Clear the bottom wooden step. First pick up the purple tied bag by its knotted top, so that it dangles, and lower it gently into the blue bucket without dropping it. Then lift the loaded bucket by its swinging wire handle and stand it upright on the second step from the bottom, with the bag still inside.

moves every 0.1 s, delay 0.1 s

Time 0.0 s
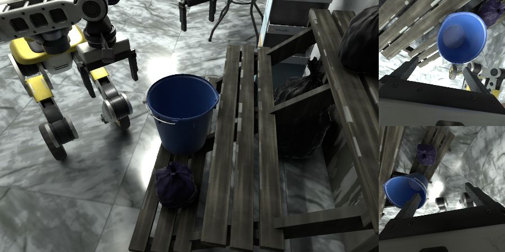C548 R453609391500600500418500443110e382566381 L511609476500600500418500443110e487567543

hold
R495500496 L500508500500501500500
R487500491 L500520501500504500495
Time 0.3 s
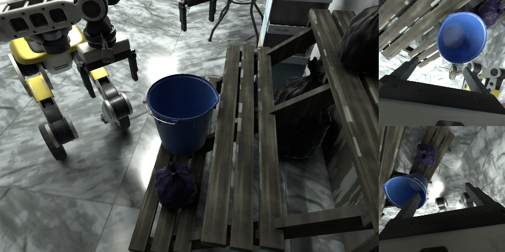C548 R452609390500600500418500443110e381566380 L511611476500600500418500443110e487568543

R478500484 L500533501500506500500
R470500478 L501544502500508500497
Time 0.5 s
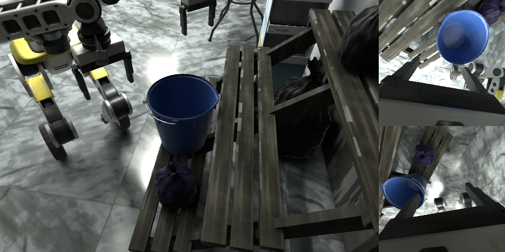C548 R447609387500600500418500443110e377566377 L511618476500600500415500447105e487571544

R466500475 L500551499500510500500
R466500476 L498552493500511500497
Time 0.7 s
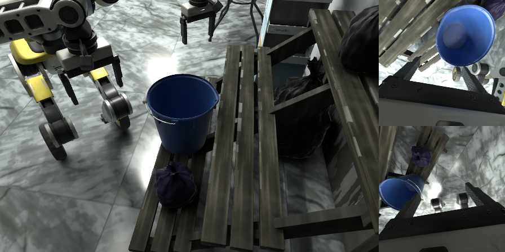C548 R440609381500600500418500443110e369566372 L511629476500600500411500454102e488573544

R472500480 L496549483500512500500
R480500485 L493543471500513500497
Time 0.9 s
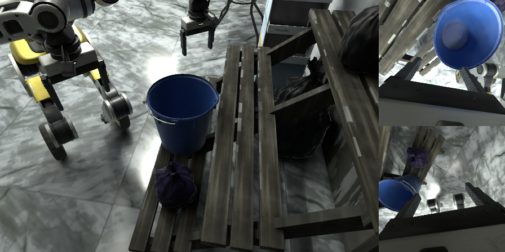C548 R433609377500600500418500443110e362567369 L510640473499600500408500462099e491579542

R489500492 L491534462500512500500e519576469
R495500497 L490524455500511499500e514573458
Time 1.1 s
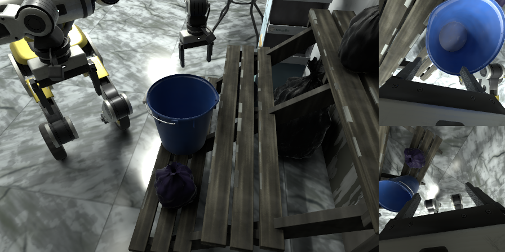C548 R431609375500600500418500443110e360567368 L508648465499600500404499471095e495596535

L489515449500510499500e511557448
L488511447500510500496e507543446
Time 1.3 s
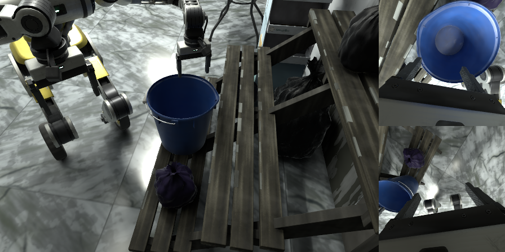C548 R430609375500600500418500443110e359567368 L505651454500600501402500478095e497609524

L487509447499510500500e506523447
L487510447499510500500e505511449
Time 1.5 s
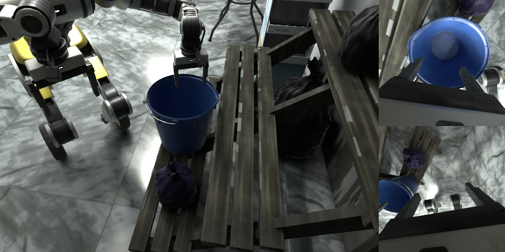C548 R430609375500600500418500443110e359567368 L502653442499600500401500486091e498615512

L487510448500509500500e503506450
L487510448500509500496e499504450
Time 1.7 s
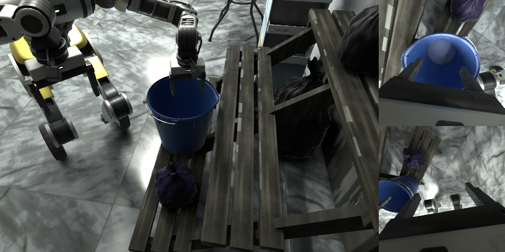C548 R430610375500600500418500443110e359567368 L499656431499600501400499493091e499616501

L488509448499510499500e495504451
L488510448499510500500
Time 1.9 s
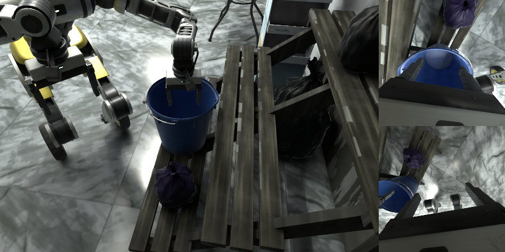C548 R430609375500600500418500443110e359567368 L496657419500600501400500501087e497617489

L488513448499509500500
L488516449499508500495
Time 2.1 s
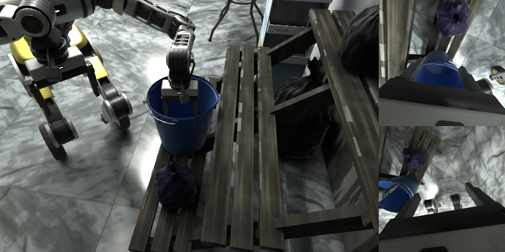C548 R430609375500600500418500443110e359567368 L494660408500600501400500508087e494618478

L489522452499507500500
L490529456499506500497
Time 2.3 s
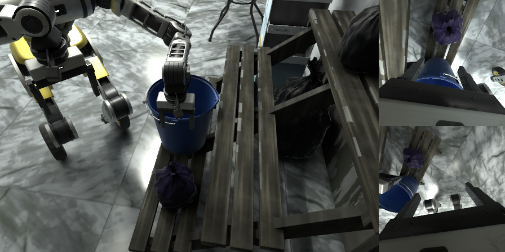C548 R430609375500600500418500443110e359567368 L491664397500600501401500513082e490619468

L492535462499504500500
L493539468499502500500
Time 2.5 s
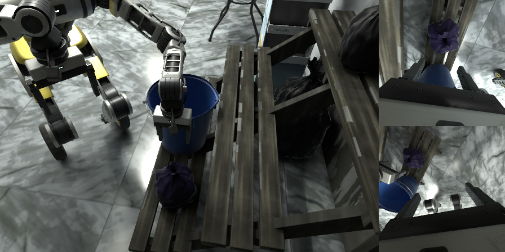C548 R430609375500600500418500443110e359567368 L489672389500600501401500517079e484619460

L495535476499501500500
L496527484
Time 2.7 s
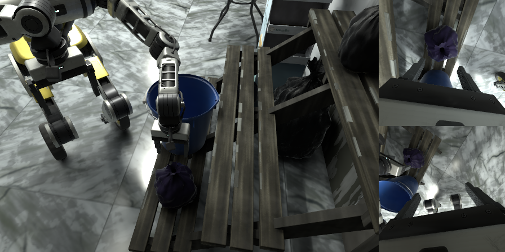C548 R430609375500600500418500443110e359567368 L487679383500600501402500518079e479620454

L499517492
L500508497
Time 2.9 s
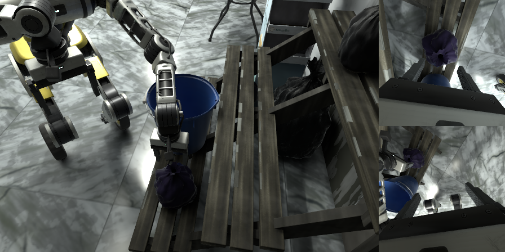C548 R430609375500600500418500443110e359567368 L487683381500600500402500518079e476621452

hold
hold
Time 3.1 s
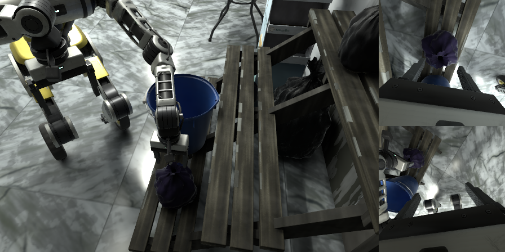C548 R430609375500600500418500443110e359567368 L487684381500600500402500518079e476621452

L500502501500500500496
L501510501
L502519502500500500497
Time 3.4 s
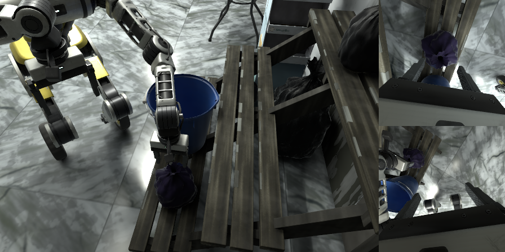C548 R430609375500600500418500443110e359567368 L487684381500600500402500518076e475621451

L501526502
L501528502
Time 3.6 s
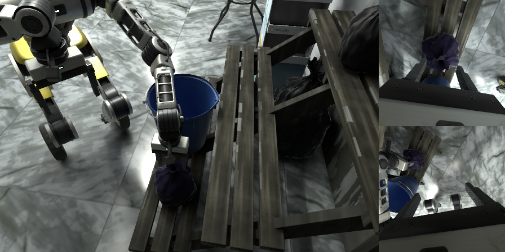C548 R430609375500600500418500443110e359567368 L487689381500600500402500518072e474623451

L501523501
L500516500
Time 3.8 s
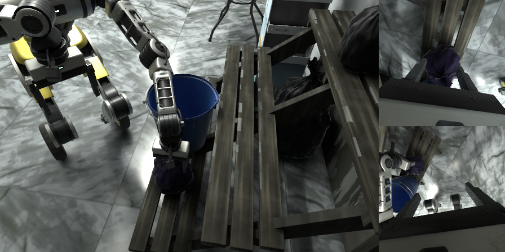C548 R430609375500600500418500443110e359567368 L487695382500600500402500518072e471624450

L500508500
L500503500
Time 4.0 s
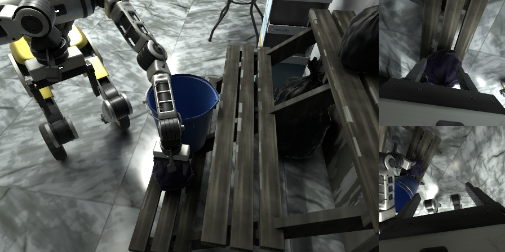C548 R430609375500600500418500443110e359567368 L487698382500600500402500518072e470624449

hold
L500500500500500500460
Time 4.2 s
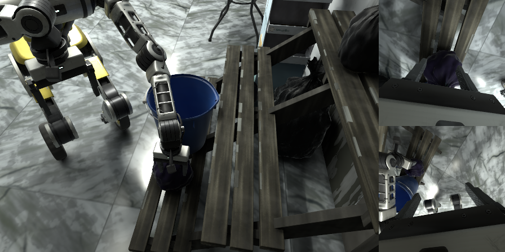C548 R430609375500600500418500443110e359567368 L487699382500600500402500518072e470624449

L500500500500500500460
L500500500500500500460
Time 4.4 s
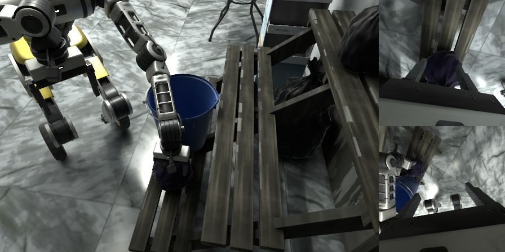C548 R430609375500600500418500443110e359567368 L487699382500600500402500518052e470624449

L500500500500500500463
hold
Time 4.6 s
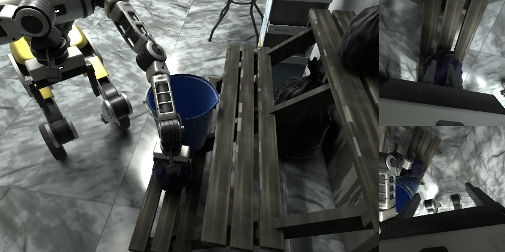C548 R430609375500600500418500443110e359567368 L487699382500600500402500518013e470624449

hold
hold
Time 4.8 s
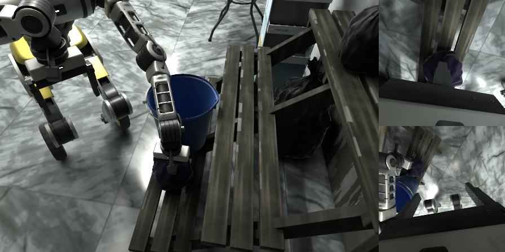C548 R430609375500600500418500443110e359567368 L487699382500600500402500518000e470624449

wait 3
L500495503503500499540
L500489507506500499540
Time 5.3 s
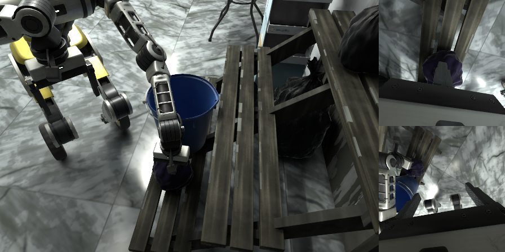C548 R430609375500600500418500443110e359567368 L487699382500600501402500518000e470624449

L499485510508500499540
L498484515510500498540
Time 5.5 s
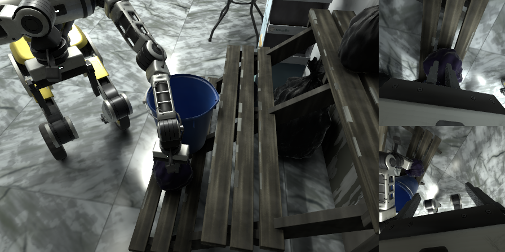C548 R430609375500600500418500443110e359567368 L487696384501600506402500518043e471623449

L496484519512500498538
L494488522513500498506
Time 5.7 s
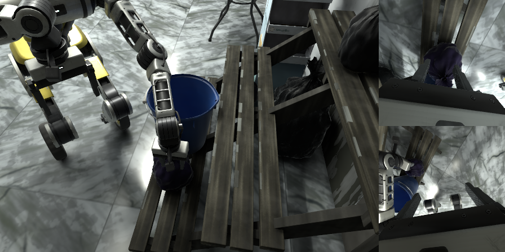C548 R430609375500600500418500443110e359567368 L487692387503599514402500518081e472622449

L494496524512500498500
L495504524510500499496
